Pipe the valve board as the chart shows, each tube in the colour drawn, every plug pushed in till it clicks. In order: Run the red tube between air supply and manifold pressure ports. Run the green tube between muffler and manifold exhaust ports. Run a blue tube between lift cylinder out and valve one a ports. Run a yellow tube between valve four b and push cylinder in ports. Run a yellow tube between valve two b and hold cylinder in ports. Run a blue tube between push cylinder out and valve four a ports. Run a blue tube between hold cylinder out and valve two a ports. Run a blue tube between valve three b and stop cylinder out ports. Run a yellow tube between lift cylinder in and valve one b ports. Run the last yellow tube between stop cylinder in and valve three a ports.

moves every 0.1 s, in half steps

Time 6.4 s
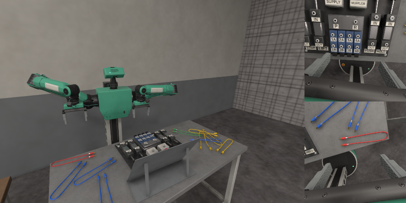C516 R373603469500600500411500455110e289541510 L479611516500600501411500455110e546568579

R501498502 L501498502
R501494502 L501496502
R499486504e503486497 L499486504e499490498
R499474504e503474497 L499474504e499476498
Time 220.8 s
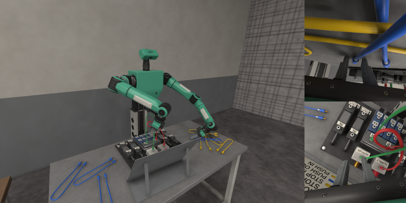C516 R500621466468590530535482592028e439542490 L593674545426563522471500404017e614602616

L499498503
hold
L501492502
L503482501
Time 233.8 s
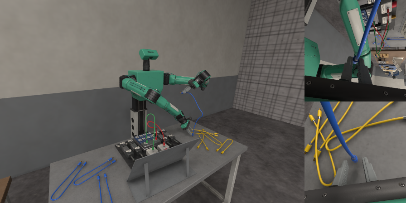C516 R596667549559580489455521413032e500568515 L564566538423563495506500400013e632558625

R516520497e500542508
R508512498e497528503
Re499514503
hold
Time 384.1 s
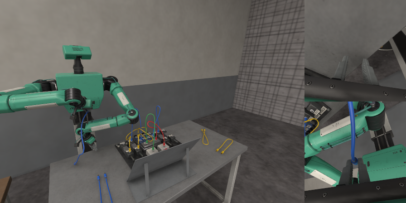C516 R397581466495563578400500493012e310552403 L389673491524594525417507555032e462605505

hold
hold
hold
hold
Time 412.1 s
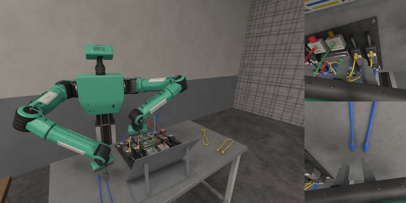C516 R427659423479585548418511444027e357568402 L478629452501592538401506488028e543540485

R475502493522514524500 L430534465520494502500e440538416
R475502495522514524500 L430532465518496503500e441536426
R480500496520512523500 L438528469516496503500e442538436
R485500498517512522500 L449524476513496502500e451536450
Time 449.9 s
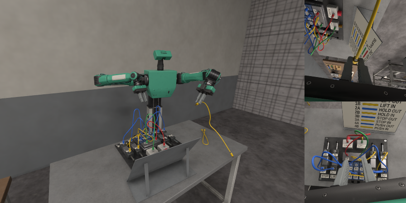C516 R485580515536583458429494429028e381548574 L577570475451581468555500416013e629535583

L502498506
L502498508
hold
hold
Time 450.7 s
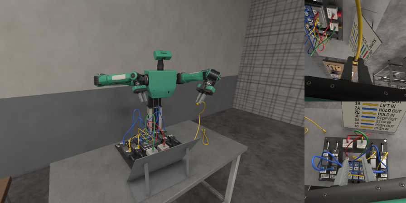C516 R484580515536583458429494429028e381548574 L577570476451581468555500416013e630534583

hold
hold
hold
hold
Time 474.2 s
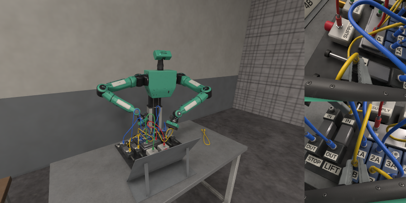C516 R496658537557577471455499411012e386570568 L533659519455577454429501570012e630576584

hold
R501514504503500501500
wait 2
R503508503 L501506504
R503504503 L501502504
R503500503 L501498504
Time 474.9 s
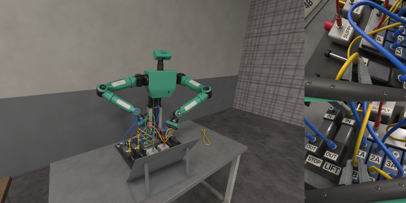C516 R496658537557577471455500411012e386570568 L533659519455577454429500570012e630576584

R501498504 L501496504
R501496504
L501494504
hold
hold
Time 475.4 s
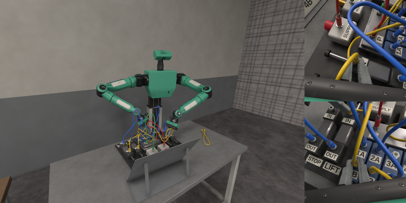C516 R496658537556578472455500411012e386570568 L533659519456578455429500570012e630575584

R501496504500500500515 L501494504500500500516
hold
hold
hold
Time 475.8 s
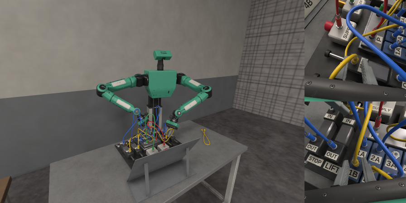C516 R496658537556578472455500411027e386569569 L533658519456578455429500570028e630574583

R501496502 L509492508
R497490505 L516474518
R492486509 L524450524
R489482512 L525426528e535446512
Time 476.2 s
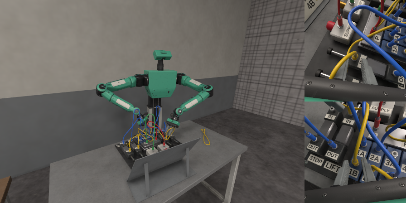C516 R495656538556578472455500411027e385568570 L535653521456578455429500570028e635571585

R487478511 L519406521e527424506
R484474509 L510396512499500498500
R482468510 L505392503501500497500
R485462511 L501390502503498497500
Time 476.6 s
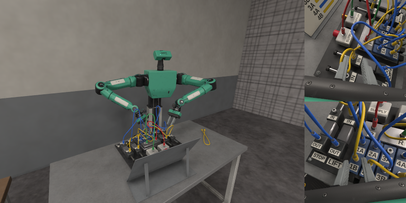C516 R491651539556578472455500411027e381565575 L538631524457578455429501570028e639555587

R490458509 L506392506507498496500e500410506
R495456506 L516392510509496495500e502412512
R499454503501500502500 L531414518517492495500e512432519
R501452502501502504500 L549450529525488494500e520456523
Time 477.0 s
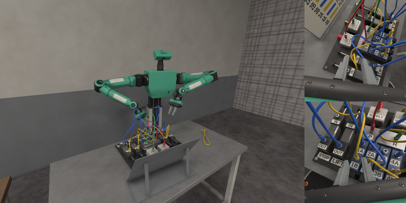C516 R490642540556578472455500411027e378561579 L541610526461583460426498567028e641537590

R501452502502502508500 L562486537532484494500e524478524
R501454502505502511500 L567514540534484496500e526498521
R500454500505504511500 L566530542536484495500
R500454500505504511500 L567532540536484495500
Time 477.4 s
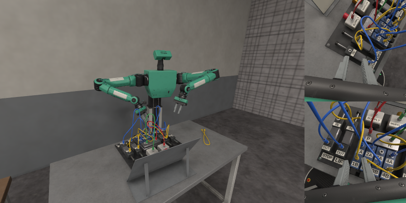C516 R489632540550582473453500412027e377558580 L554611534468592477418485556028e647534595

R499456503506504513500 L566532542534484494500
R499454503506504513500 L566532544534484494500
R499454503506504513500 L568530544534484494500e520510517
R499454503506504513500 L568530542534484494500
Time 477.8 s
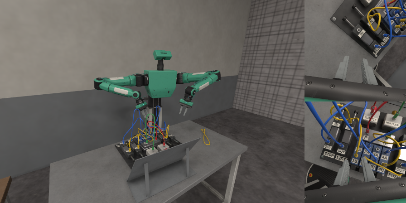C516 R489622540542588476450500413027e378556578 L569618542473596498412476541028e653538599

R499454503506504513500 L567530540533482492500
R499454503506504513500 L568532542533482492500
R501454502506504513500 L569532541533484492500
R501452502506504513500e520476471 L569532539533484492500e512514511
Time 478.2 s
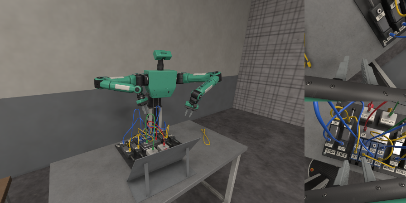C516 R488612540533592479448499415027e381553574 L583625551477596519406473523028e657541603

R498452501506504513500 L571532539533482492500e509514508
R498454501506504513500 L572532536532482490500e508520506
R499454503507504515500 L572534536532482490500e508524506
R501454502507502515500 L572534536532482490500e509522508
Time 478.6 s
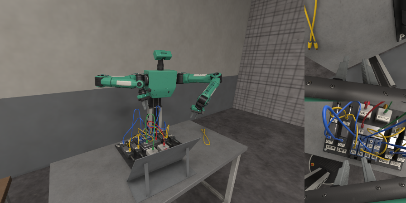C516 R488602540523596483445498416027e385548569 L598632558479590539403476503028e660545606

R504458499505502515500 L572534536533482492500e505526503
R506464498505502515500 L572534536531482490500e505528503
R508470498505500515500 L573534534531482490500e506530505
R508476500504500513500 L572534536531480490500e503530501
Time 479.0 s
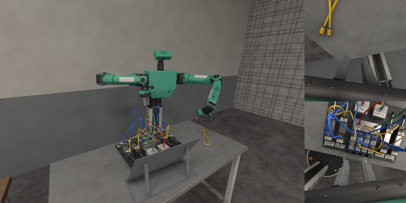C516 R489595539512598487445496417027e391543562 L614640565478579557403484485028e662550608

R510482499504500513500 L571534534531480490500e499530496
R508486500502498512500 L570534535531482490500
R508486498501498510500 L560538531529484491500
R506490500502500508500 L545552530520486492500
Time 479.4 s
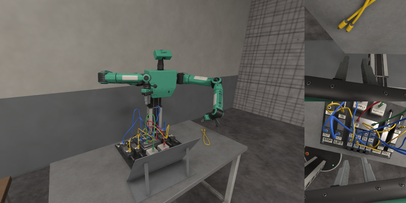C516 R491591538503599489446492416027e397539557 L629648572473567570405495468028e662557608

R504492501502500508500 L526558523513492494500
R503494501 L509550516e492548496
R502494499499500504500 L500532508e496540499
L500514506
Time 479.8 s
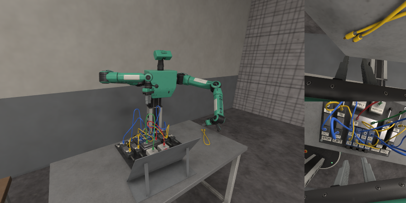C516 R492590538499599490446491416027e400538554 L632659576473563573406500465028e661567608

R501498502500500500500
L499500503500500500500
hold
R499498503
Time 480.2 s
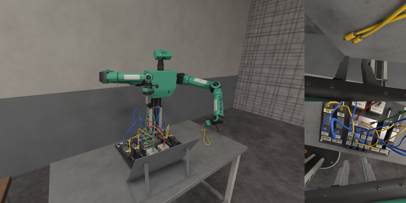C516 R492590538499600490446491416027e400537554 L632659576472563573406500465028e661567608

hold
hold
R499498504 L498498501
hold
hold
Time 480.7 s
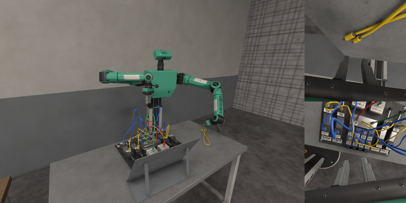C516 R492590538499600490446491416027e400538554 L632659575473563573406500465028e661567608

R499498503
hold
L499500504500500500510
L499502509496504499500
L500506513489510499500
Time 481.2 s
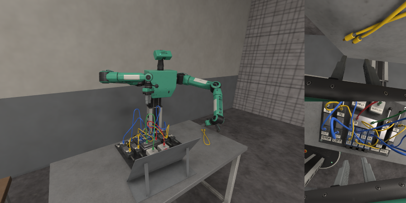C516 R491590538499600490446491416027e400538554 L632660576474565572406499467038e661567609

L499512517485516498500
L496516522482520497500
L495518525478522496500e518496524
L498518526476522497500e523502533
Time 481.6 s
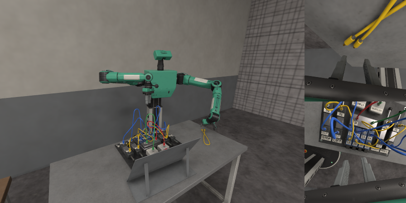C516 R491590538499600490446491416027e400538554 L631664581486575565402498482038e665565613

L498520526476524497500e520500531
L495520525476524497500
L495518523478522496500
L496516520480520496500
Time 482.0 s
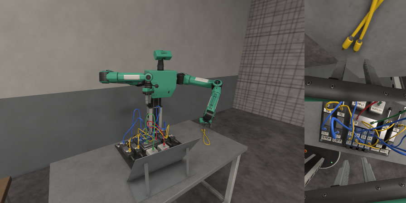C516 R491590538499600490446491416027e400538554 L630668586498585553400499499038e669564619

L497518518485516498500
L498524513489512499500
L499528509
L499528504
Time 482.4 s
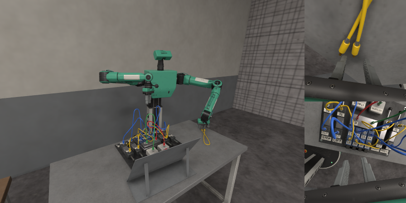C516 R491590538499600490446491416027e400538554 L630673588503588547400500507038e670565621

L500516500
hold
hold
hold
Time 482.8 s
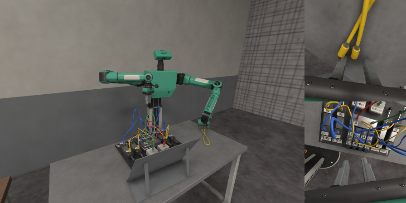C516 R491590538499600490446491416027e400538554 L630675588503588547400500506038e669567620

L499498503500500500462
L501500502
hold
hold
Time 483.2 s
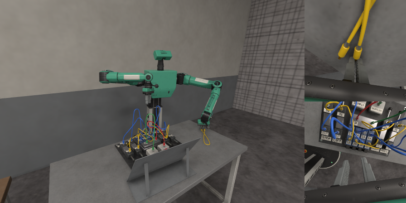C516 R491590538499600490446491416027e400538554 L630675588503588547400500506005e669567620

hold
hold
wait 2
L487486504
L473474506
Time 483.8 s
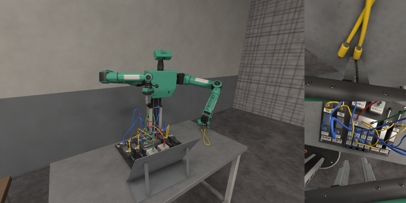C516 R492590538499600490446491416027e400538554 L629674588503588547400500507005e669566620

L461480510
L456496512e487502479
L463512509
L476518505
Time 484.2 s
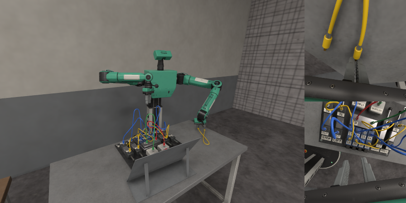C516 R491590538499600490446491416027e400538554 L621673589503588547400500507005e668566617

L490514503
hold
hold
L499498503
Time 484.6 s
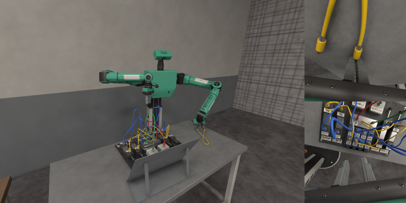C516 R492590538499600490446491416027e400538554 L620675590503588547400500506005e667568617

L499498503497500499523
hold
L501498502500500500500
hold
